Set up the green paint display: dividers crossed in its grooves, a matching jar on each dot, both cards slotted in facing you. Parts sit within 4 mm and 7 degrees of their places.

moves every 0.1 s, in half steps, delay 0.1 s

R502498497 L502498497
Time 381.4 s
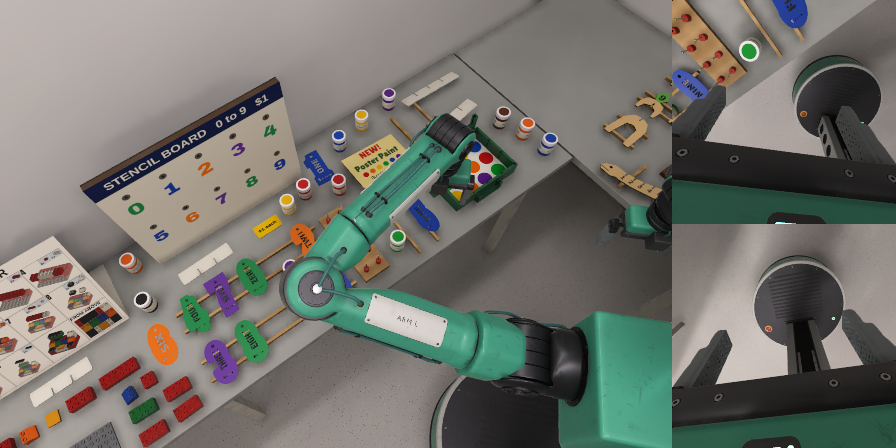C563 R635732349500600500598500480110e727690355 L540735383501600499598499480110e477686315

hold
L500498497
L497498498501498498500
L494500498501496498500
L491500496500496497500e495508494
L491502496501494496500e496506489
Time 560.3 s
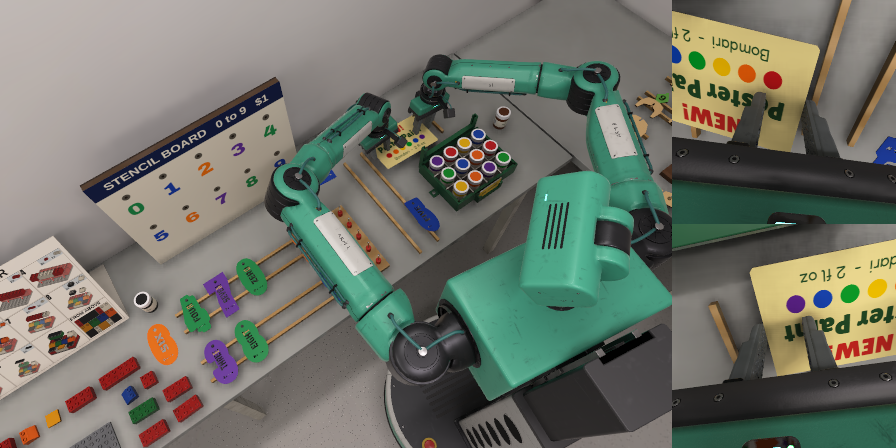C563 R550794480489599492418487444036e641723446 L519794458512599508419515444036e468710378

R571496541502500497500 L590504550507502490500e569530542
R565504537 L585512547
R542518524500498500500 L560524533505500494500
R517532508 L535536517
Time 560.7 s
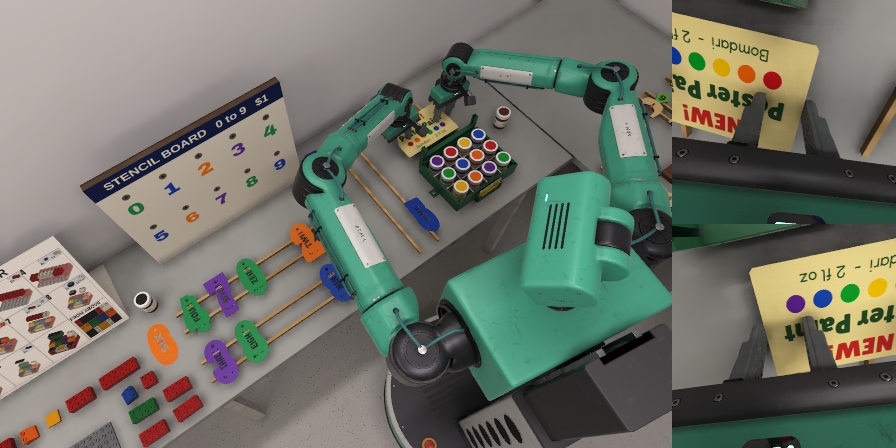C563 R566794490492600494417490444036e649723445 L534796467515598510419518445036e481716385

R496528495 L515528506
R492514491499500502500 L510514503
R490504490 L509502502
hold
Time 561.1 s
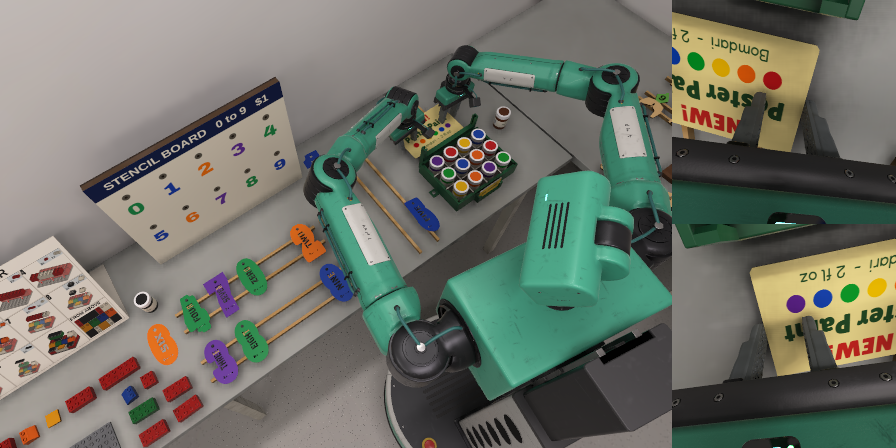C563 R568799491493600495417491444036e648725445 L536801469516598511419519444036e482719386

hold
R498502496 L504500495
R504502498 L498498493
R507494500 L494492491
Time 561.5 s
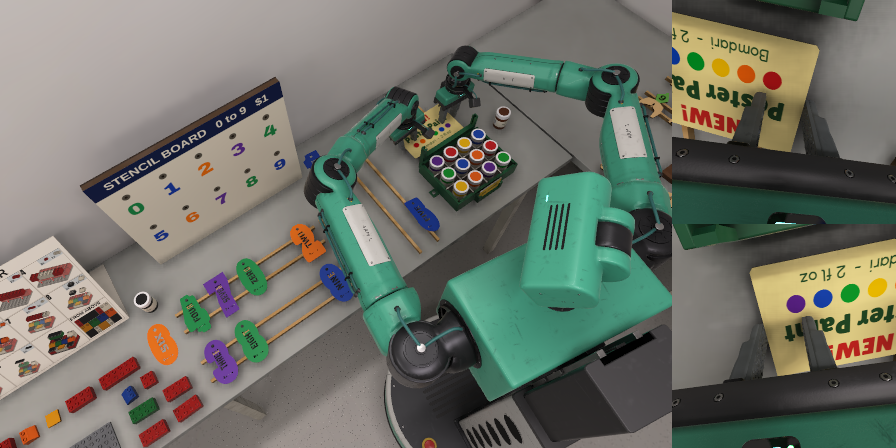C563 R568799491493600495418491444034e649725445 L536801468516598511419520445034e481719385

R509482502 L493480492502500497500
R504462501 L496460495e492476494
R500442497 L495440496
R497420498500506497500 L493414492
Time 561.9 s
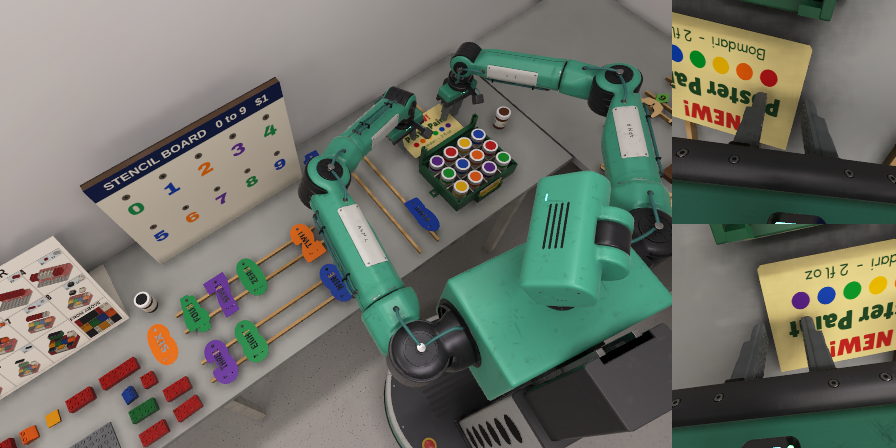C563 R569795492492599494418490444034e650722445 L535796468518598512419522445034e479714384

R492408497498512496500 L484400485499500502500e485448486
R485424496499522494500 L462404471496500505500e474442478
R482454497500530490500 L440416457495500506500e460448470
R482478497498536486500 L427432447494500508500e449456459
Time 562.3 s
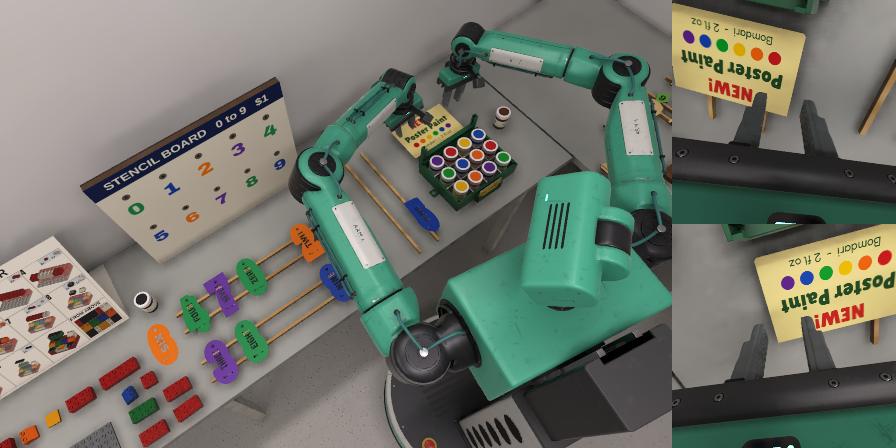C563 R567779492494600494411492454034e647715445 L530777464515598511419519445034e472702378

R480486497497536488500 L418440443494500508500e447460455
R481492496498536489500 L415444440493500510500e447462450
R484496495498536489500 L416444442493500510500e450466450
R484498495498536489500 L417444440493500510500e454466448
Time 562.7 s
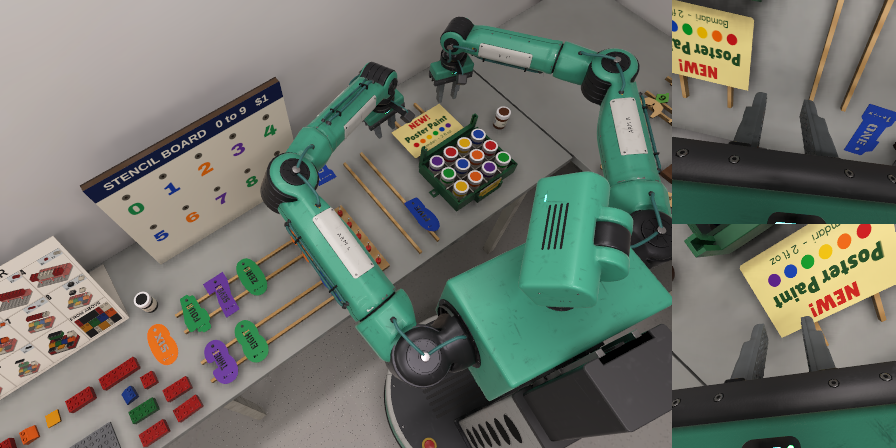C563 R563777491502600493402500479034e640713445 L513764452509599507418511444034e460692367

R481502496498536489500 L416444439493500510500e455468443
R482504494500534487500 L419446441493500510500e459472444
R484504495500534487512 L423450447494500508500e466476452
R484506495498536489500 L441462458495500506500
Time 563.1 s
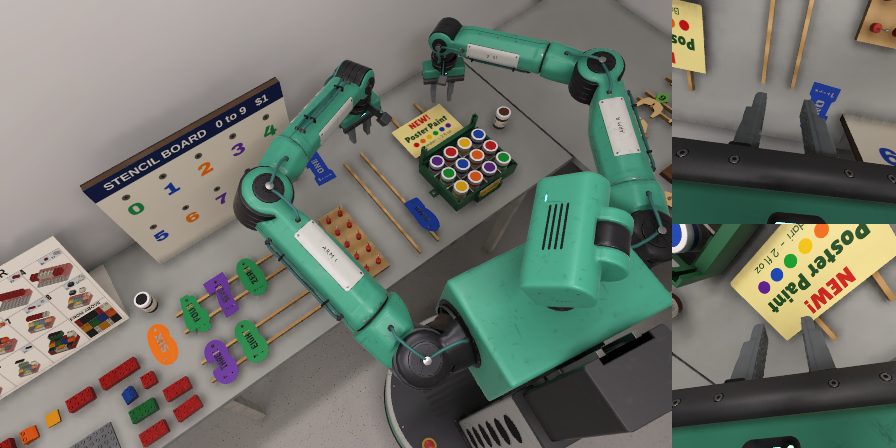C563 R559778491508599490401509505034e632713445 L495753440503600502417504444034e451685355

R482508497498536489500 L462474471496500505500
R482508497498536489500 L482486487
R484508495498536489500
R484508495498536489500
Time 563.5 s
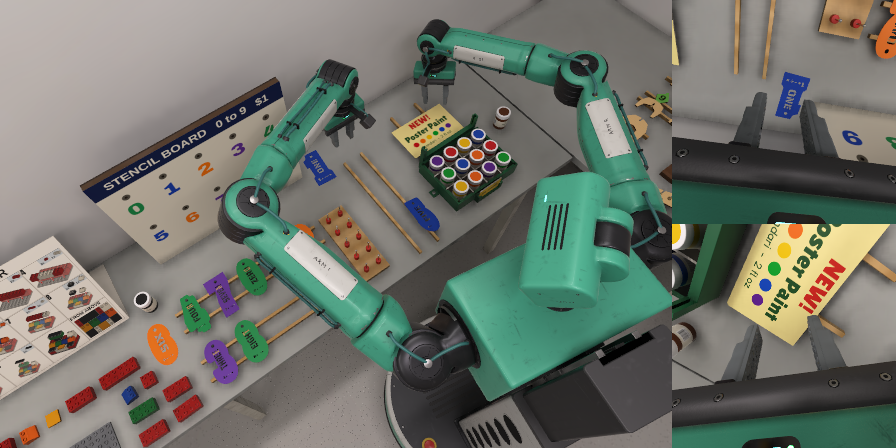C563 R555779490513598486407517531046e623714445 L488748435500600500417501444034e448684351

R482506494498534489500
R480506493498534489500
R482506494498536489500
R484506495498536489500
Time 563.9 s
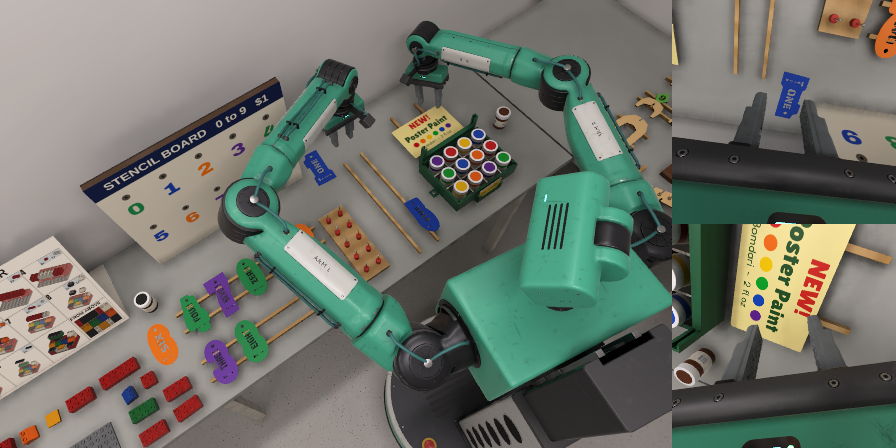C563 R552781490517597481417524551046e617716444 L488748435500600500417500444034e448684351

R482506494498536489500
R482508494498534489500
R485506494498532489500
R489504494499524492500
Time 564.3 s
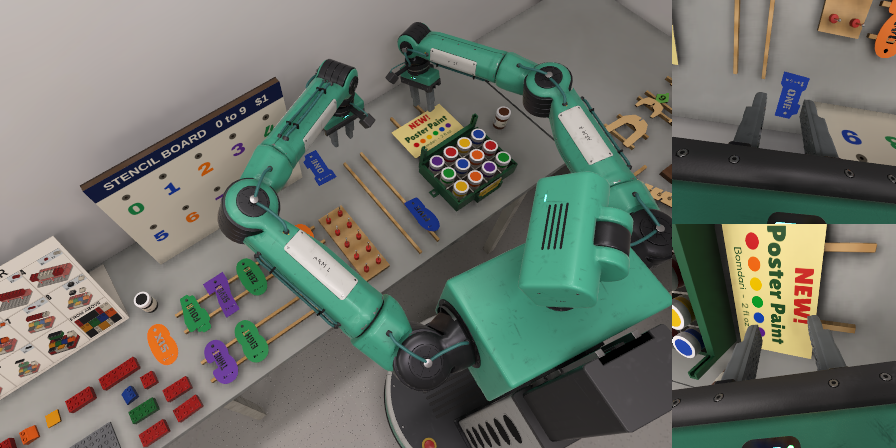C563 R547783489519595474438532572046e605719441 L488749435500600500417500444034e448684351

R494502495499516494500
R498500496
hold
hold
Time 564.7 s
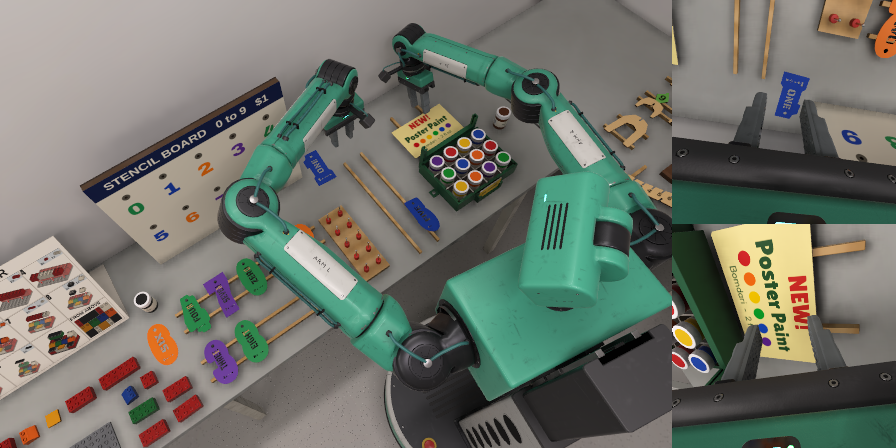C563 R546784489520594471447535577046e602721440 L488749435500600500417500444034e448684351

hold
hold
R504498498 L504498498
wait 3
R502518497502502501500
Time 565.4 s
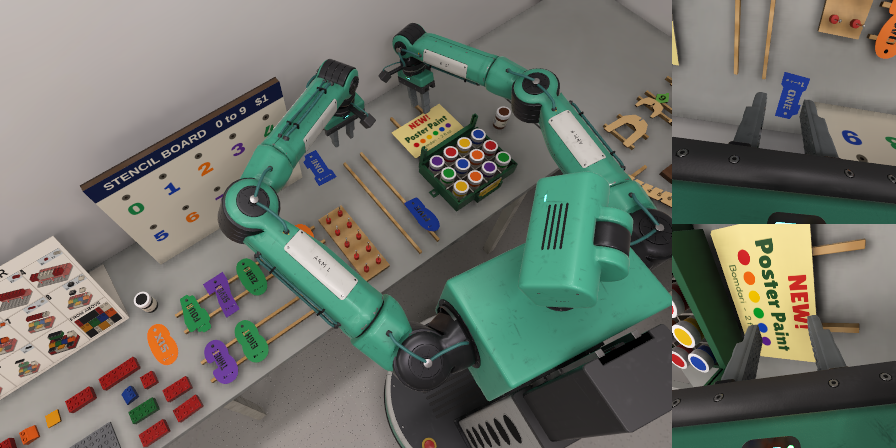C563 R546784489520594472447535577046e602721440 L488749435500600500417500444034e448684351

R504540498
R503558500500502500500
R503564500500502500500
R504552495500502500500
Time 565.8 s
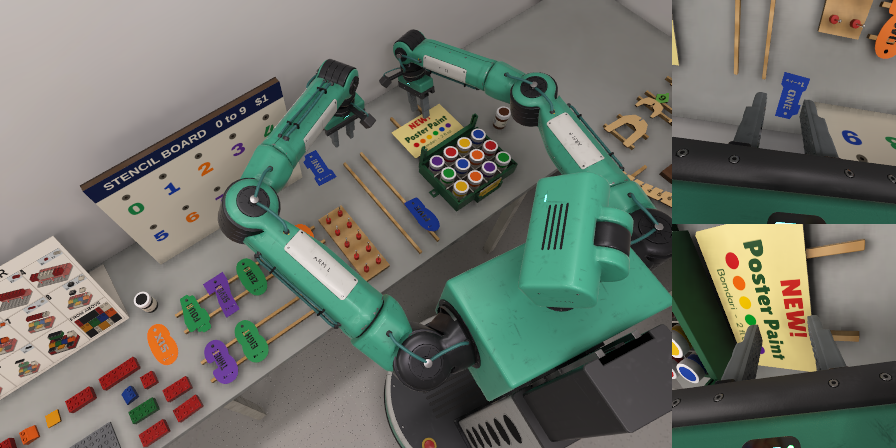C563 R546793489519594472448534578046e601727439 L488749435500600500417500444034e448684351

R507532490498500499500
R513510480492500497500
R520500470488498493500
R520494470487498490500
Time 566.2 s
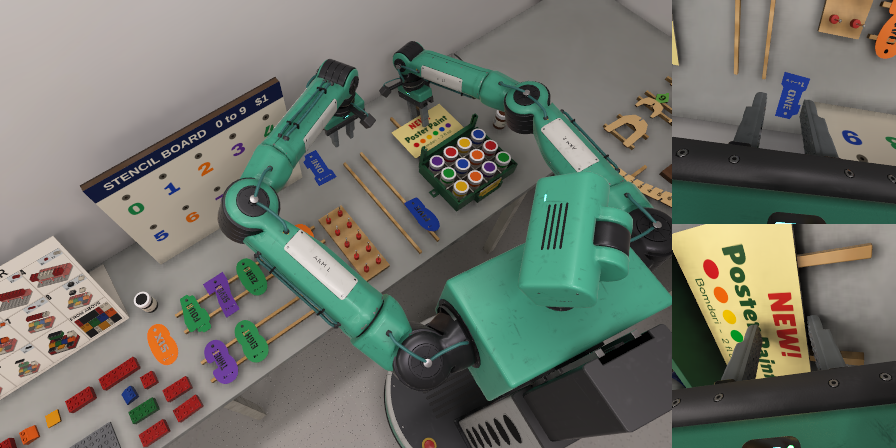C563 R547799488520593469449537578046e601730439 L488749435500600500417500444034e448684351

R516492475489498492500
R510488483
R507484490
R508476489
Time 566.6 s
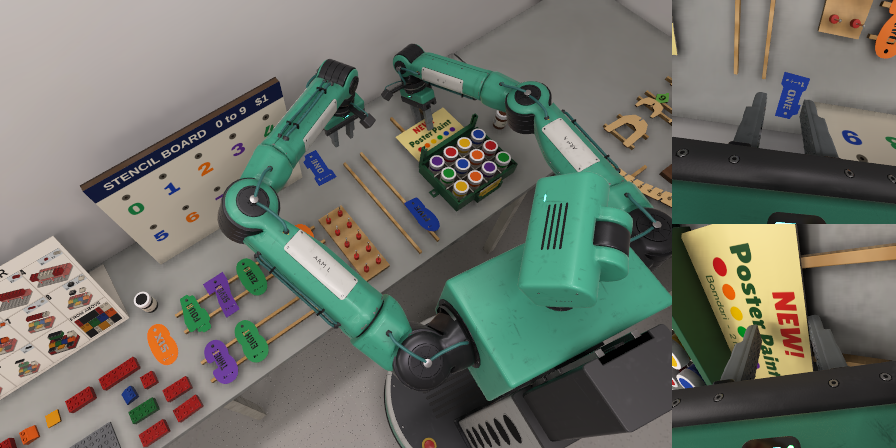C563 R550798484525589463450545574047e602730439 L488749435500600500417500444034e448684351

R510466483500500500500
R515458476502500501500e536468512
R521456473505500504500e554460515
R523452472508500506500
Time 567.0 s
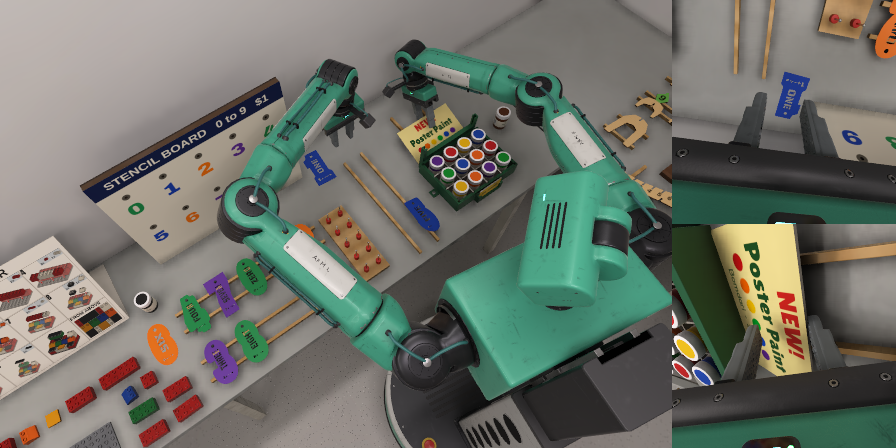C563 R552791481524590465449543575046e612721443 L488748435500600500417501444034e448684351

R520456470510500507500
R518464473510500507500
R513474480508500506500
R507486488
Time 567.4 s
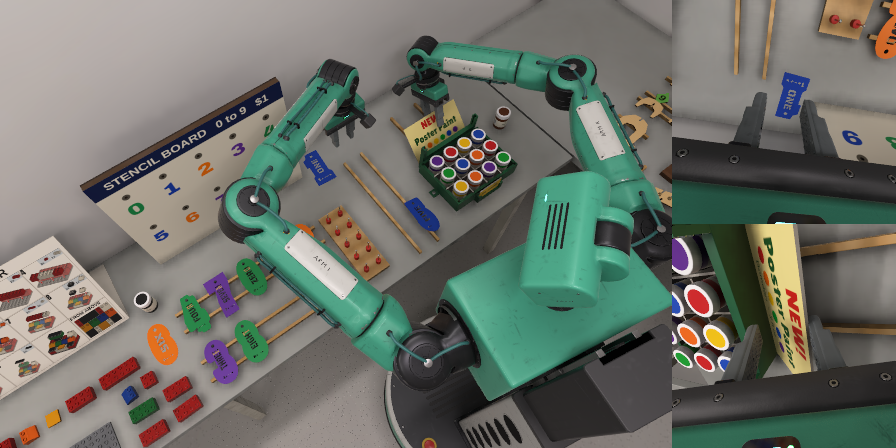C563 R555783475520594471447535577046e625714445 L489749435500600500417500444034e448684351

R504492495
hold
hold
hold
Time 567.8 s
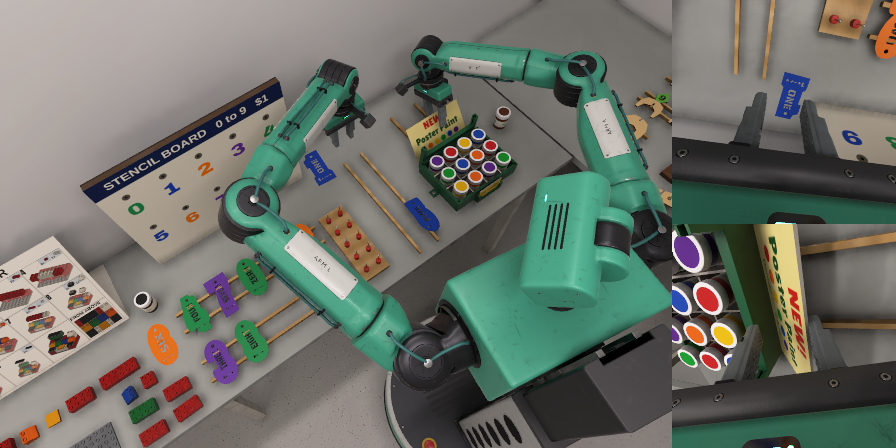C563 R556782475519594472447534578046e626714445 L488749435500600500417500444034e448684351

hold
hold
R498500499
hold
hold
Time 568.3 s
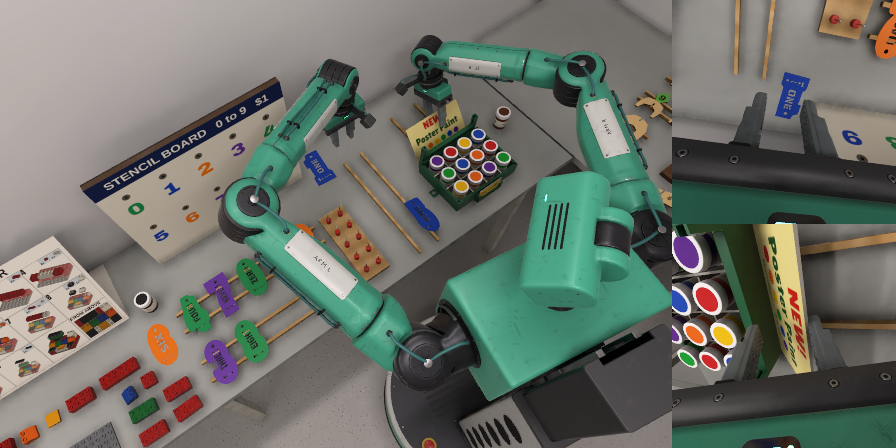C563 R556782475519594472447534578046e625714445 L488749435500600500417500444034e448684351

hold
R506494492500500500484
R511488486500500500468
R512484484
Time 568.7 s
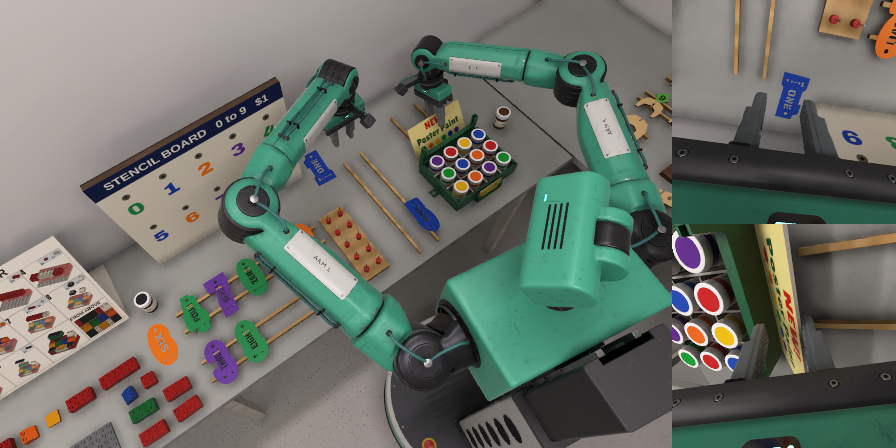C563 R556781473519594472447534578014e627713445 L488749435500600500417500444034e448684351

R511486486500500500486
R507492490
R504500495
hold
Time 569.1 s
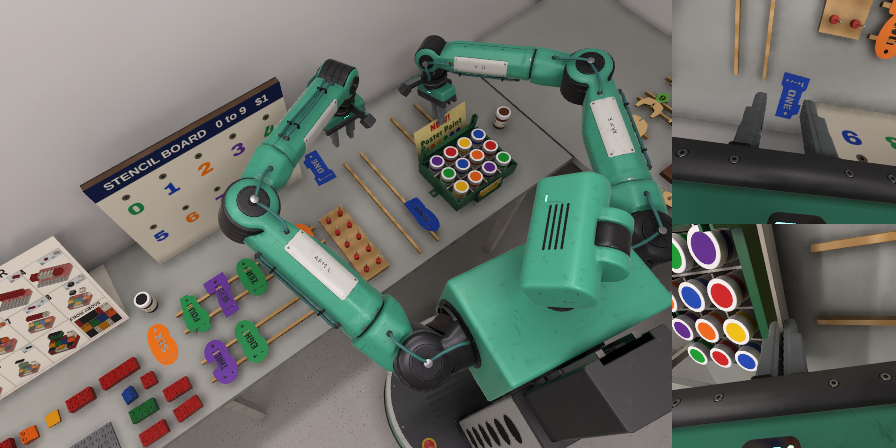C563 R558779472519594472447534578002e629712445 L488749435500600500417500444034e448684351

R501498498
R501478498
R500454500
R499424502502500501500
R498408499505500504500
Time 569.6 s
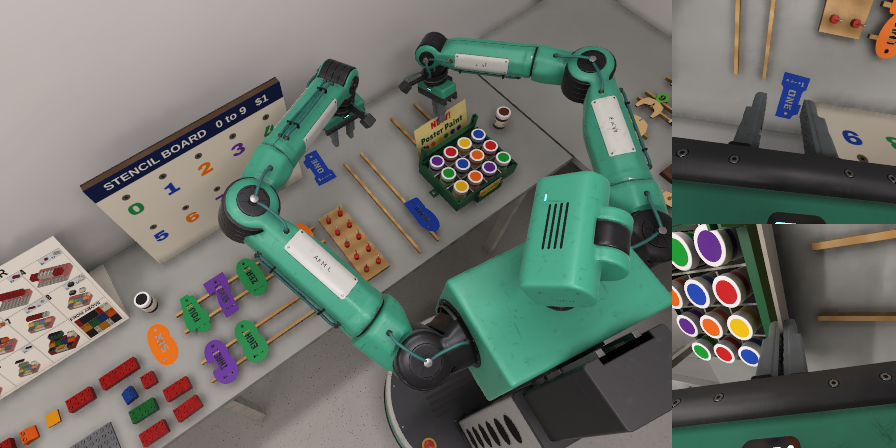C563 R558774472519594472447534578002e630708445 L489749435500600500417500444034e448684351

R502406491515500506500
R508420483526500509500
R511432478532498511500
R512446477532498511500
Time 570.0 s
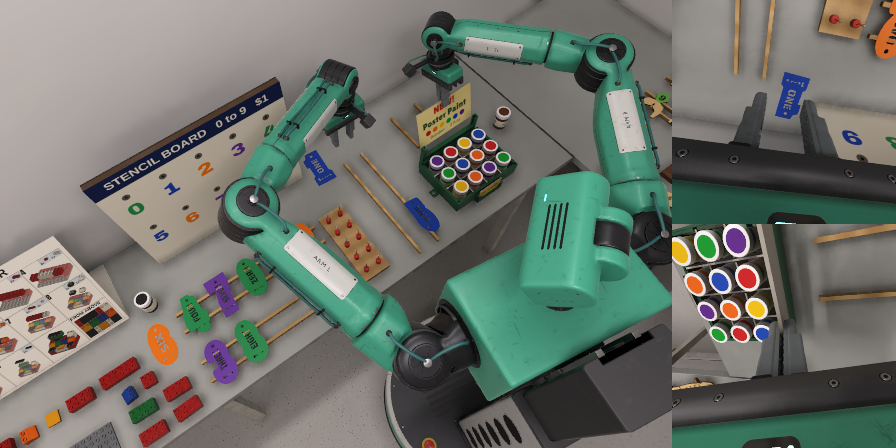C563 R558755470514598485445520581002e639697443 L488749435500600500417500444034e448684351

R515458471527498511500
R517470468522500507500
R519486469514500505500
R516502472e519494494
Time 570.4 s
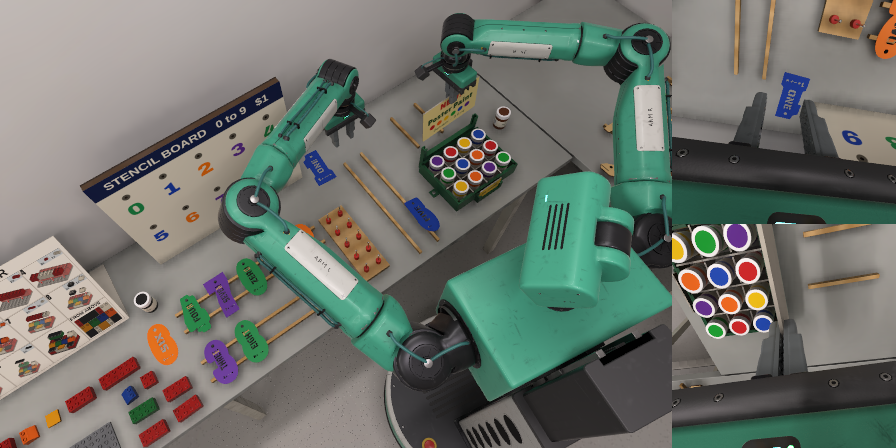C563 R562748464508600505444500583002e649692440 L489749435500600500417500444034e448684351

R509504484500500500500
R505500494
hold
hold
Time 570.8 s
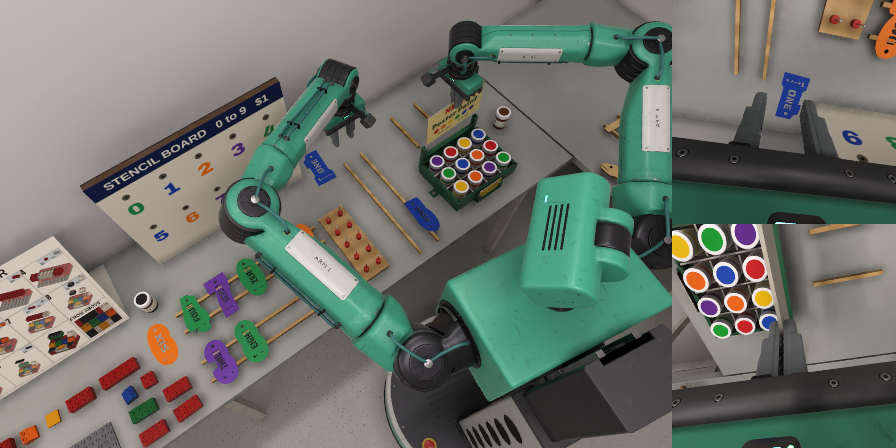C563 R563749462507600505444500583002e651691440 L488749435500600500417500444034e449684351

R501516496
R501530496
R500526497
R498512496
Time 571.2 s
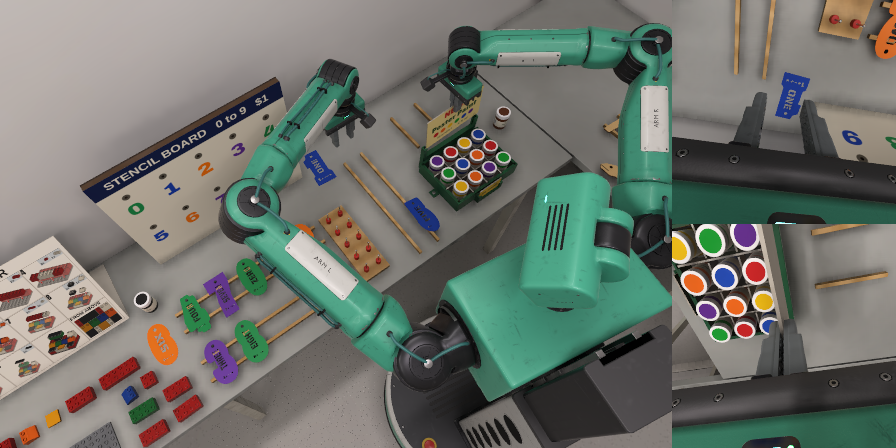C563 R563753462507600505444500583002e651693440 L489749435500600500417500444034e449684351

R492502491
R487500488
R492500491499500502500
R495504494
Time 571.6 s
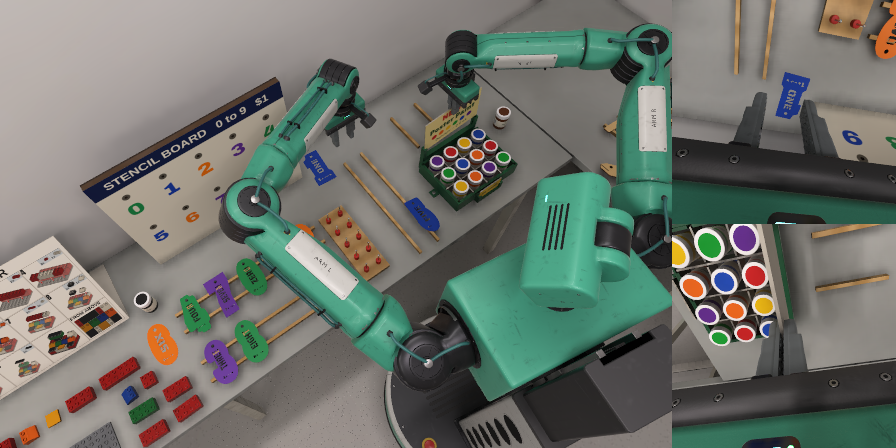C563 R562754461508599506444500583002e649693440 L489748435500600500417500444034e449684351

R501512498494500511500
R504524501493500512500
R509532502490500513500
R509536502493498510500
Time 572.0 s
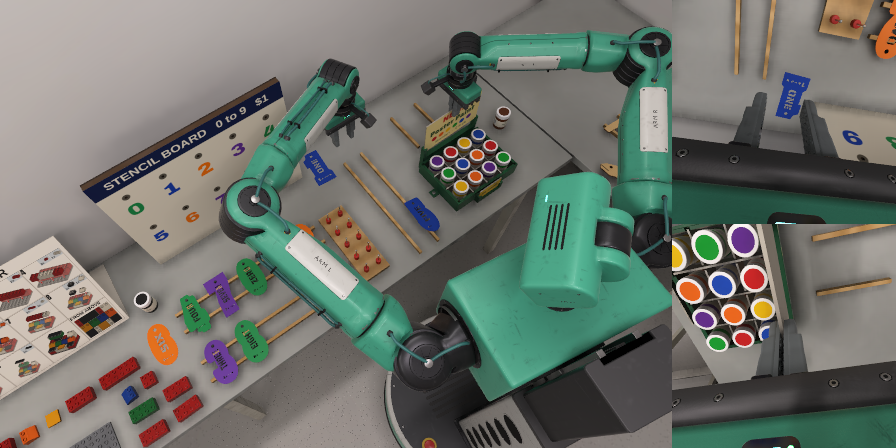C563 R563758462502600502444499583002e653697441 L489749435500600500417500444034e449684351

R504532501495500506500
R503524500
R500512497
hold
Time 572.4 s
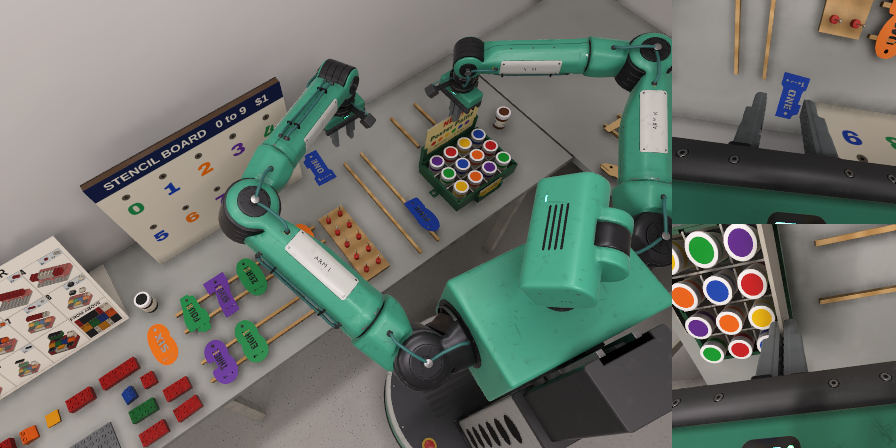C563 R564763462499600500444499583002e655700441 L489748435500600500417500444034e448684351

hold
hold
R501502498500500500514
hold
R501500498
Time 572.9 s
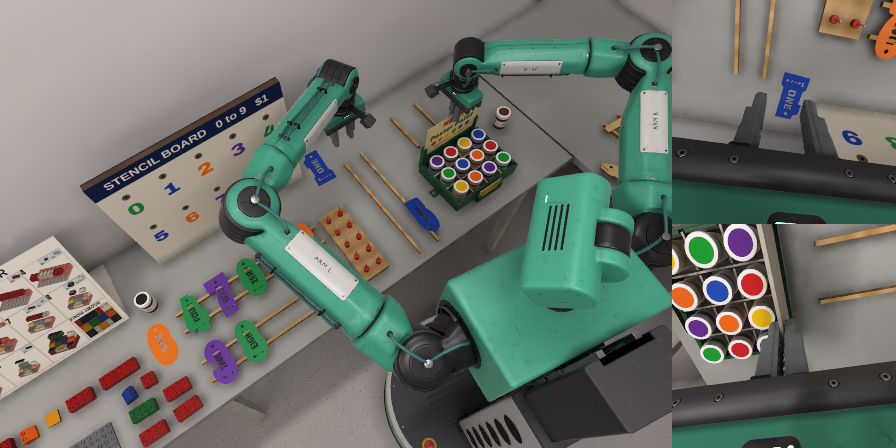C563 R564764462499600500444499583016e655700441 L488749435500600500417500444034e449684351

R500492497
R500468497
R506444499
R537436508
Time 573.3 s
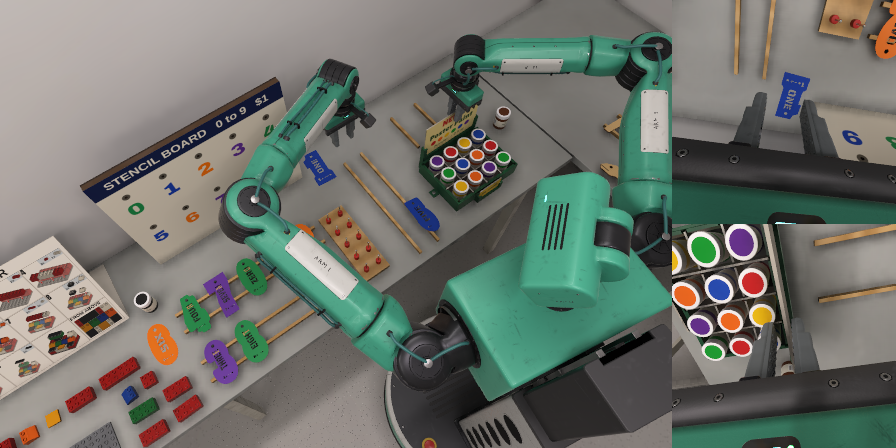C563 R564758462499600500444499583016e655698441 L489748435500600500417500444034e449684351

R571442516
R599462522e575492477
R611480526500500500514
R612494527
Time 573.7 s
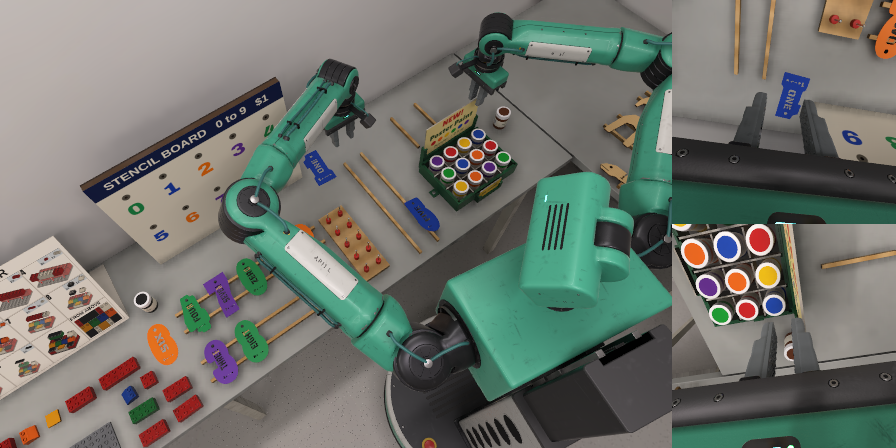C563 R583749467499600500444499583022e671696436 L489748435500600500417500444034e448684351

R614498528
R612498527
R611500526500500497500
R608516524e562520464
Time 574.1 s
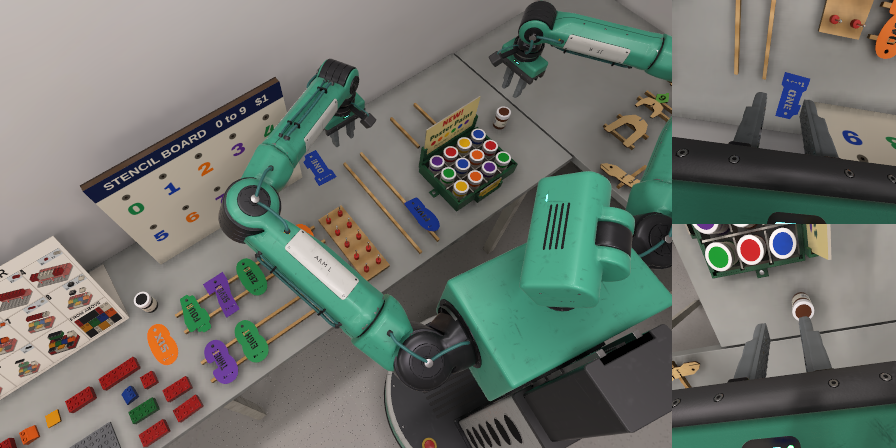C563 R607750473499600500444499583030e688701428 L489749435500600500417500444034e448684351

R594540521
R560570513
R526590505
R507580500
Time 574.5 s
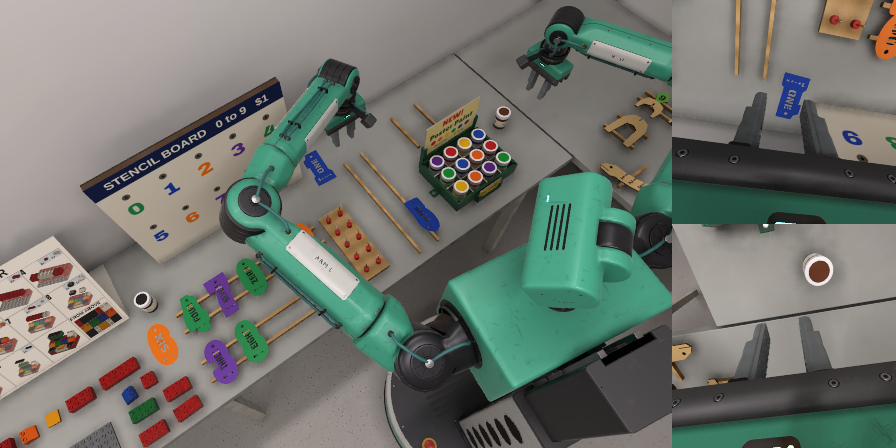C563 R621763477500600500444500583030e697708423 L489748435500600500417500444034e448684351

R500552497
R498522496
hold
R500498497
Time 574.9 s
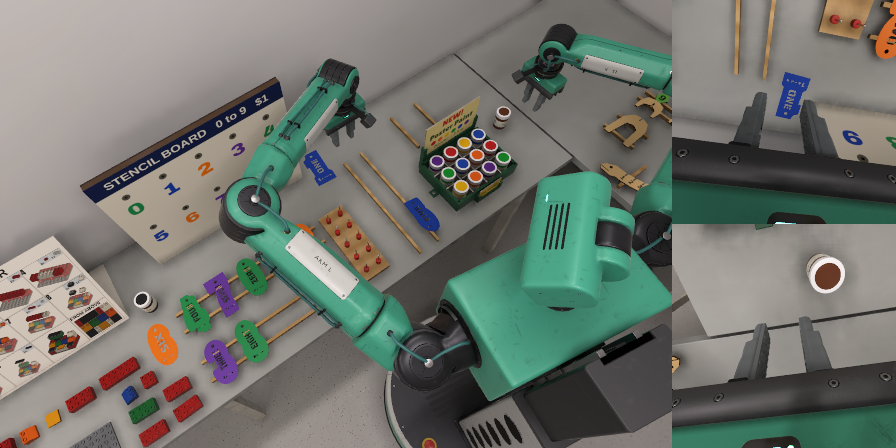C563 R621771477500600500444500583030e697710423 L489749436500600500417500444034e448684351

hold
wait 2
R497496498
hold
hold
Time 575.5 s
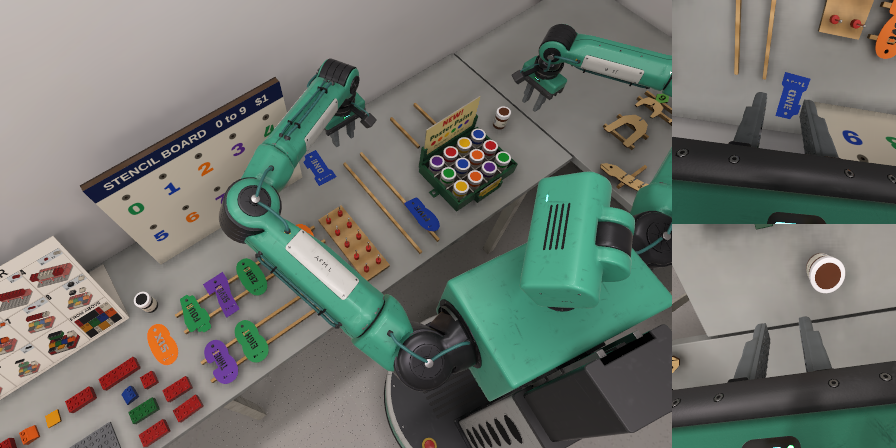C563 R621771477500600500444500583030e697710424 L489748435500600500417500444034e449684351

hold
hold
hold
hold
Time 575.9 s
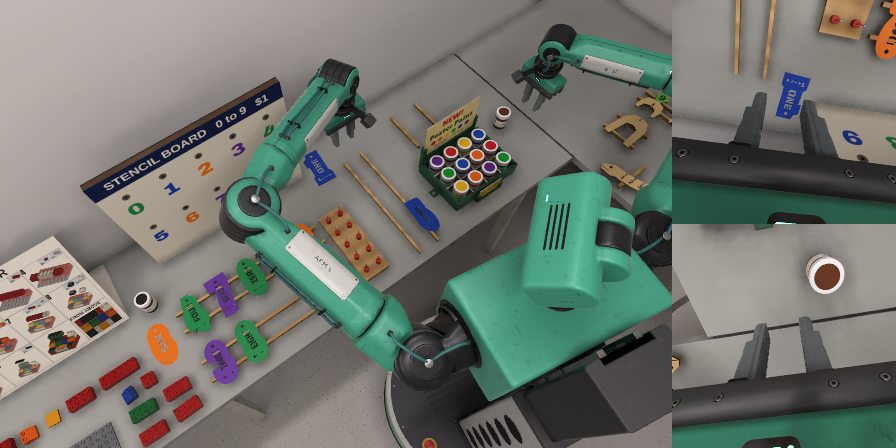C563 R621771477500600500444500583030e697710424 L489748435500600500417500444034e449684351

hold
hold
hold
hold
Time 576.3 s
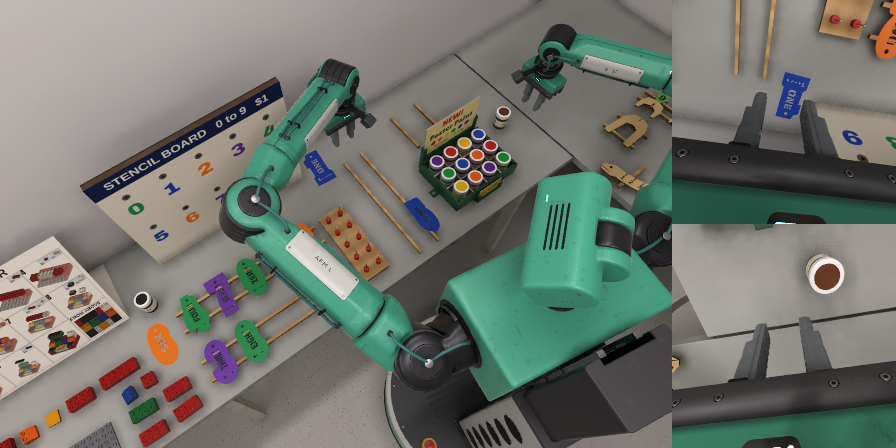C563 R621771477500600500444500583030e697710424 L489748435500600500417500444034e449684351

done
